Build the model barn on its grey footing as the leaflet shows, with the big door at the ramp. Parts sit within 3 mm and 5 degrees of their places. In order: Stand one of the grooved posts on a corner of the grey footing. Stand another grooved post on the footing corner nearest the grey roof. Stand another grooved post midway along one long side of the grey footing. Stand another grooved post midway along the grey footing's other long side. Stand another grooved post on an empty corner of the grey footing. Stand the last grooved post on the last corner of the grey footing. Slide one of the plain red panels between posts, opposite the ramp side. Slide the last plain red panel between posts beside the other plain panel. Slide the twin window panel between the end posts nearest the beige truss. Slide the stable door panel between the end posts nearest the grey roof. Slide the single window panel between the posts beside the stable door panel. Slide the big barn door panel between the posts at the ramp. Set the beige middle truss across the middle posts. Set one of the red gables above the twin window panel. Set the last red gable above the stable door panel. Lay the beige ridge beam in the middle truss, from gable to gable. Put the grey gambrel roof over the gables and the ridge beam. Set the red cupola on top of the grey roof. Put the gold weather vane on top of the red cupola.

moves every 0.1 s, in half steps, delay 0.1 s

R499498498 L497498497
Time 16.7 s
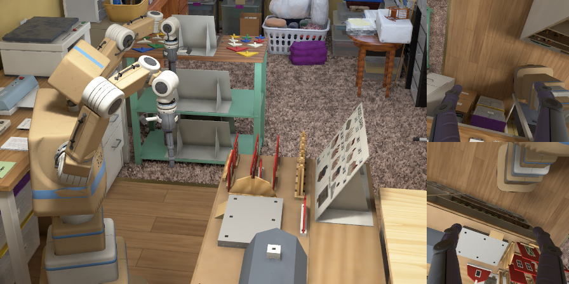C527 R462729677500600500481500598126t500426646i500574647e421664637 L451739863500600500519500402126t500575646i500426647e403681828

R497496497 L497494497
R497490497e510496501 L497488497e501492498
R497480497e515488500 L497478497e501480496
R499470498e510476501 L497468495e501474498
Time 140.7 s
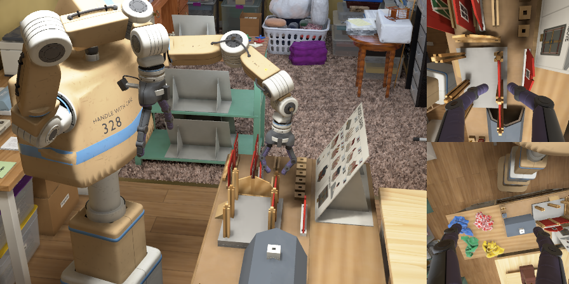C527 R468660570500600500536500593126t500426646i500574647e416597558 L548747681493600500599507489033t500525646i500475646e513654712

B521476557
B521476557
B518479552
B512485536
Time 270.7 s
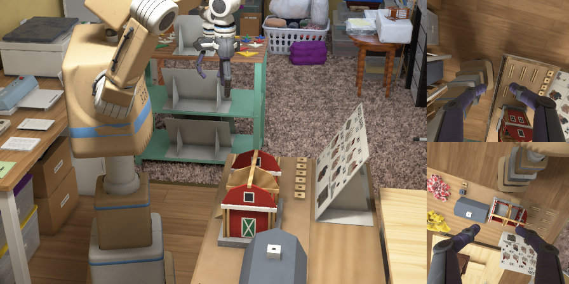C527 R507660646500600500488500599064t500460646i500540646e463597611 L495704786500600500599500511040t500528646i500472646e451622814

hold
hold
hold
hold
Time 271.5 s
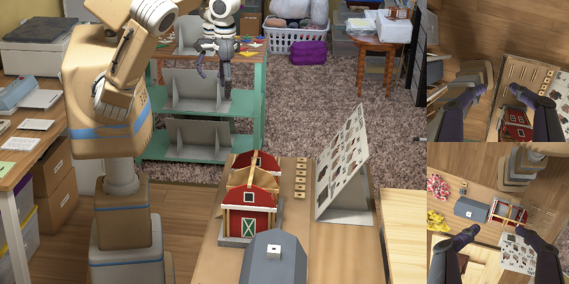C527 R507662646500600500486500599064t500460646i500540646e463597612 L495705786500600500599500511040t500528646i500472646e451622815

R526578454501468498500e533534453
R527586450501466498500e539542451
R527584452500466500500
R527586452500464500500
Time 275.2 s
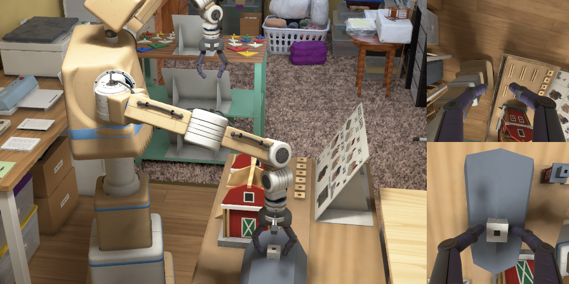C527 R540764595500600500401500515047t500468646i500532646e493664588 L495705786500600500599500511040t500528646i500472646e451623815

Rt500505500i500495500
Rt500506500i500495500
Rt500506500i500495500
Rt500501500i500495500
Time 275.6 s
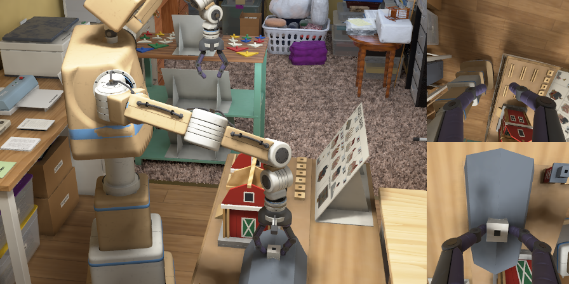C527 R540764595500600500401500515036t500474646i500526646e493664588 L495705786500600500599500511040t500528646i500472646e451623815

Ri500495500
Rt500510497i500488497
Rt500520493i500477491
Rt500527489i500467484
Rt500525489
Rt500525489i500466484
R496492501
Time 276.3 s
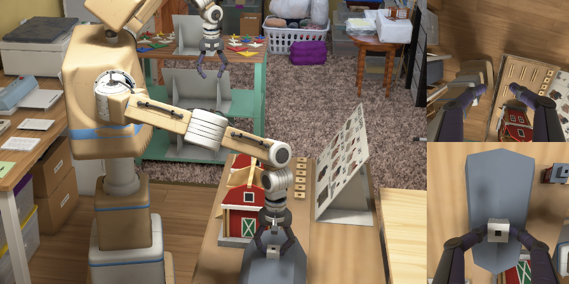C527 R540764595500600500401500515030t500477646i500523646e493665588 L495705786500600500599500511040t500528646i500472646e451623815

R497470503t500525490
R496440505
R495414509
R494398513
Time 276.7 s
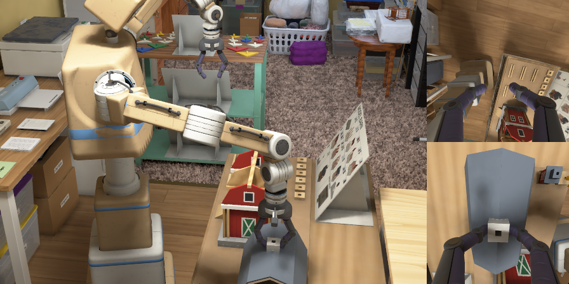C527 R540756596500600500401500515030t500478646i500523646e492661586 L495705786500600500599500511040t500528646i500472646e451622815

R495388515
R494386515
R494388515e497438516
R495388517e498424529
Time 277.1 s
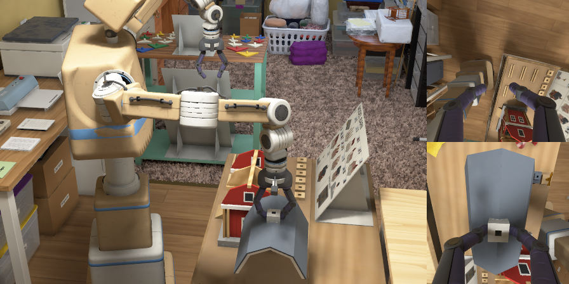C527 R539732599501600500401501515030t500478646i500523646e489649584 L495705786500600500599500511040t500528646i500472646e451623815

R495386517e496420536
R495382517e492418541
R493384517e490420549
R494394521e490428555
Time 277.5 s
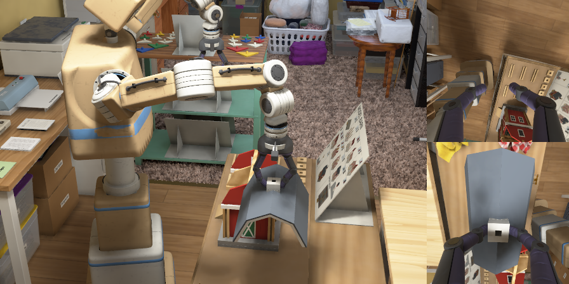C527 R539708602500600500401500515030t500478646i500523646e487632589 L495704786500600500599500511040t500528646i500472646e451622815

R491444539e498460543
R488492561e507488527
R485526579e517508520
R483530591e522512525
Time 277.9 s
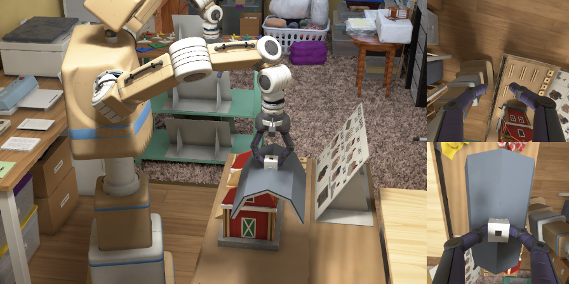C527 R537700612500600500401500515030t500478646i500523646e485622596 L495705786500600500599500511040t500528646i500472646e451623815

R481516601e522506538
R478502610e523500550
R478496610e522498559
R480496611e519498568
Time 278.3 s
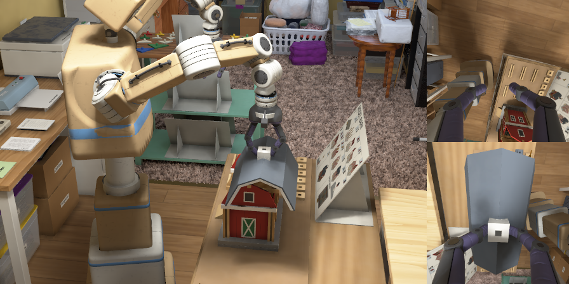C527 R533704638500600499401500515030t500478646i500523646e490623606 L495705786500600500599500511040t500528646i500472646e451622815

R480494609e512490579
R481486607e505486583
R482464595
R484458576
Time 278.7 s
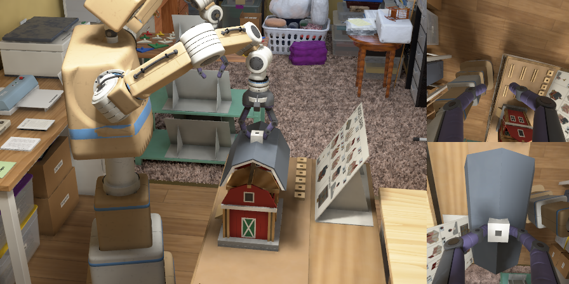C527 R530702658500600499401500515030t500478646i500523646e491620619 L495705786500600500599500511040t500528646i500472646e451622815

R488502549
R494558519
R499586502
R499586496
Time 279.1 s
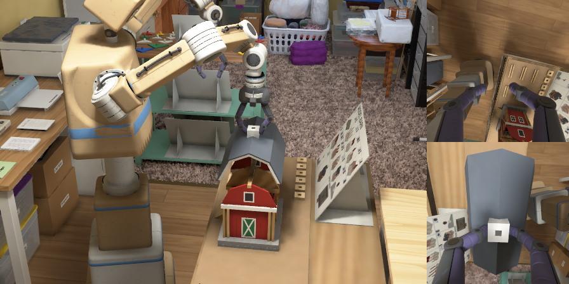C527 R529707668500600500401500515030t500478646i500523646e492622627 L495705786500600500599500511040t500528646i500472646e451622815

R497572497
R494554498
R494532498
R497516497
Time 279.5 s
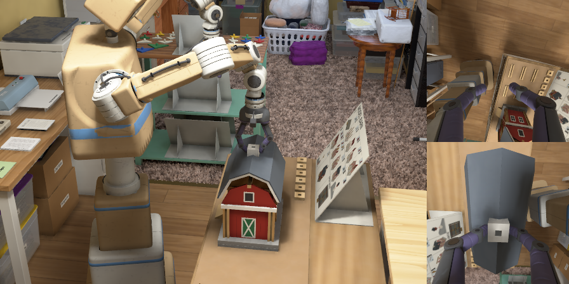C527 R529722668500600500401500515030t500478646i500523646e497632626 L495705786500600500599500511040t500528646i500472646e451623815

R497506497
R497502497
hold
hold
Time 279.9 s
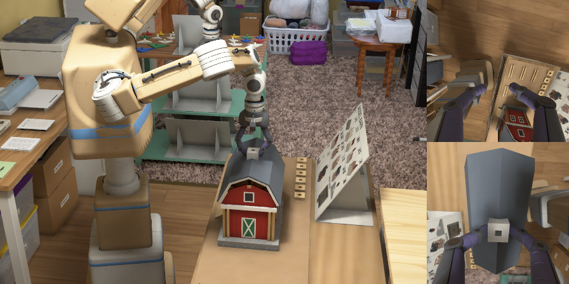C527 R529724668500600500401500515030t500478646i500523646e498633626 L495705786500600500599500511040t500528646i500472646e451623815

hold
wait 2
R498498493
hold
hold
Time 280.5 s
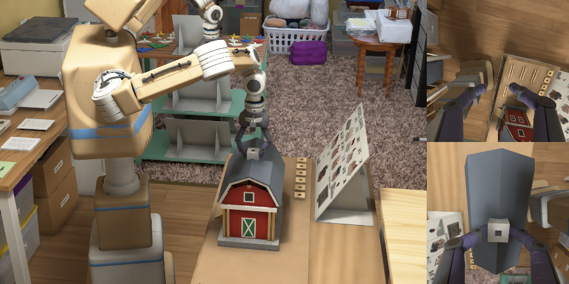C527 R529724667500600500401500515030t500478646i500523646e498633626 L495705786500600500599500511040t500528646i500472646e451623815

hold
R499500498
R499504498502498501500
R497508497
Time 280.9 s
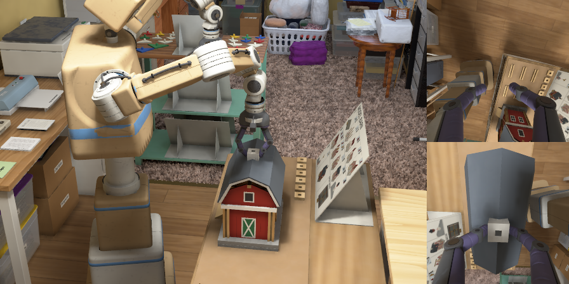C527 R529724667500600500401500515030t500478646i500523646e498634625 L495705786500600500599500511040t500528646i500472646e451623815

R497512497
R497512497
R497512497
R497512497
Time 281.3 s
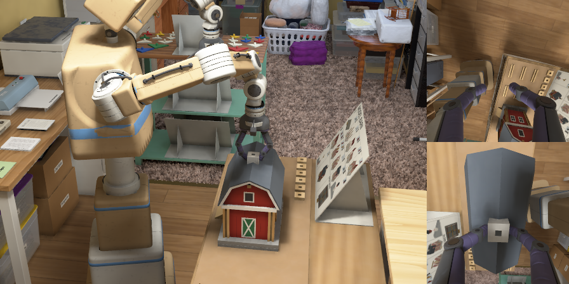C527 R529728667499600501401499514030t500478646i500523646e499635625 L495705786500600500599500511040t500528646i500472646e451623815

R498512499
R498510499
R497510497
R497506497
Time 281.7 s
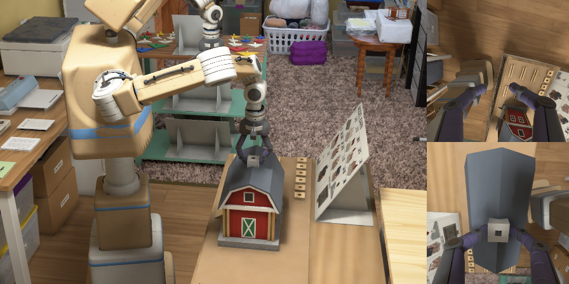C527 R529731667499600501401499514030t500478646i500523646e500638625 L495705786500600500599500511040t500528646i500472646e451623815

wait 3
Rt500512496i500481493
Rt500499500i500499500
Rt500498500i500502500
Rt500496500i500503500
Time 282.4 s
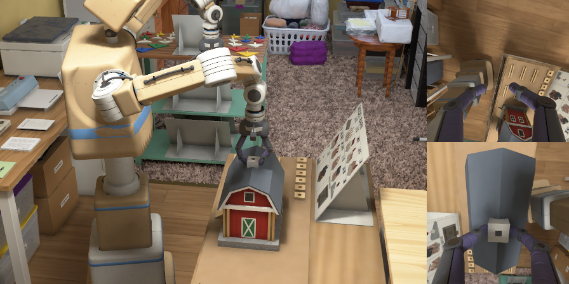C527 R529731667499600501401499514034t500476646i500526647e500638625 L495705786500600500599500511040t500528646i500472646e451623815

Rt500490500i500509500
Rt500486500i500515500
Ri500510500
Rt500495500
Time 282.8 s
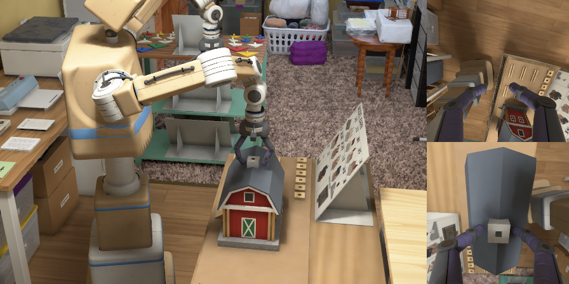C527 R529732667499600501401499514055t500464646i500536647e500638625 L495705786500600500599500511040t500528646i500472646e451623815

hold
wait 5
R497486497
R497466497
R496452499
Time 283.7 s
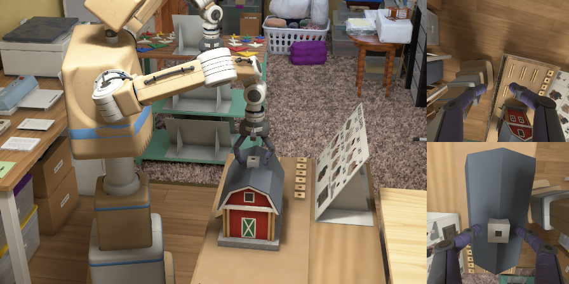C527 R529731667500600501401499514060t500462646i500538647e500638625 L495705786500600500599500511040t500528646i500472646e451623815

R496452499
R497466497
R499484498
R499494498
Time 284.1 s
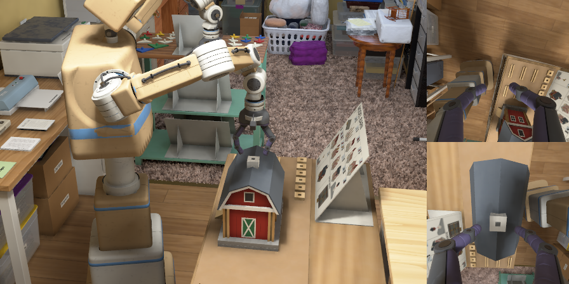C527 R528722667500600501401500514060t500462646i500538647e498633625 L495705786500600500599500511040t500528646i500472646e451623815

hold
hold
B501502496
B505508482
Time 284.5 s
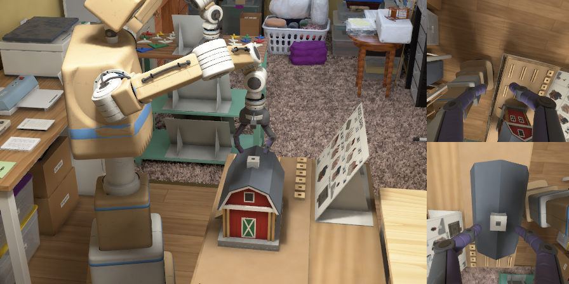C527 R529721667499600501401499514060t500462646i500538647e498632625 L495705786500600500599500511040t500528646i500472646e451623815

B511514464
L501500502 B515519450
B517523442
B517523441
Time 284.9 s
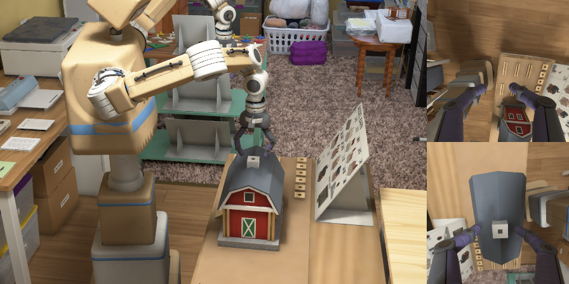C527 R529722661499600501403499526060t500462646i500538647e494633623 L510705783500600500600500499040t500528646i500472646e466623817

B516520448
R493496496 B512516459
B506509477
hold
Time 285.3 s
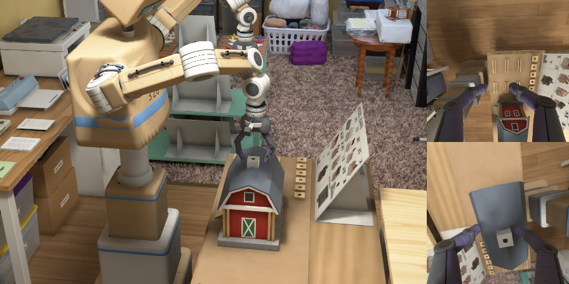C527 R529722654500600501408499539060t500462646i500538647e487632621 L527705778500600500599500484040t500528646i500472646e491622817

hold
hold
hold
R499500496500502500500
